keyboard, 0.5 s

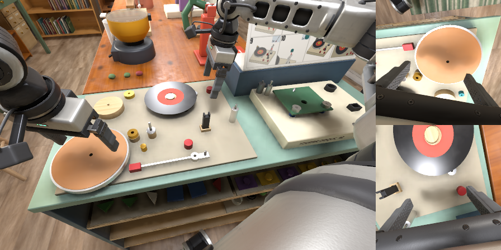R 70 306 455, -15 99 -2, -9 0 100, 110. L -214 291 215, 2 98 18, -99 0 14, 110. Base. Head -32 48. Camera 395, 0 74 67, 100 0 0

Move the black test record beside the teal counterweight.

R> a69 f14 w57 k1 q47 j2 L> d88 f24 w104 e5
